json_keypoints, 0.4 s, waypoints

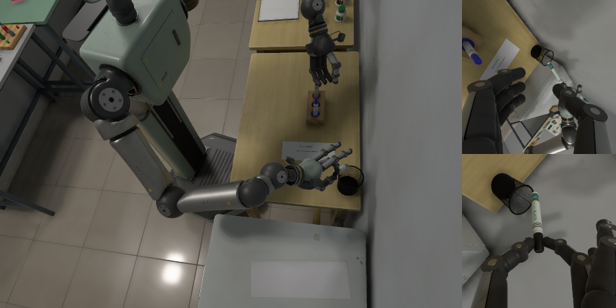R 705 -109 231, 61 51 -60, 4 74 67, 9, tips 0 -15 144, 23 86 142, 0 12 146, -23 83 143. L 598 188 293, 44 -56 -70, 64 -35 68, 40, tips 0 30 145, 23 -28 147, 0 -28 147, -23 -28 147. Base. Camera 735 -518 1180, -34 34 -88, 90 40 -19
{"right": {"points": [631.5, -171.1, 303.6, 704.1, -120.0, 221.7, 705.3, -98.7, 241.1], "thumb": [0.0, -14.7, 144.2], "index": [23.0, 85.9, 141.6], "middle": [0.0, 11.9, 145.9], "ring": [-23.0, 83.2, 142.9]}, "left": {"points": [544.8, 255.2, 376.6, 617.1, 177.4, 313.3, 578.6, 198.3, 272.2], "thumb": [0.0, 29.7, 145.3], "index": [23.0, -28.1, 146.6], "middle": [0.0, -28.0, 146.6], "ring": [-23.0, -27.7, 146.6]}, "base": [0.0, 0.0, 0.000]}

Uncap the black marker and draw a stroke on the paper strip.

{"right": {"points": [569.8, -171.3, 283.6, 653.5, -103.9, 229.4, 653.6, -93.3, 246.4], "thumb": [0.0, 1.0, 137.3], "index": [23.0, 81.4, 144.0], "middle": [0.0, -12.1, 134.0], "ring": [-23.0, 80.4, 144.0]}, "left": {"points": [533.2, 146.4, 362.5, 617.4, 80.9, 299.9, 577.2, 96.9, 258.0], "thumb": [0.0, 30.3, 145.2], "index": [23.0, -28.6, 146.5], "middle": [0.0, -28.1, 146.5], "ring": [-23.0, -28.2, 146.5]}}
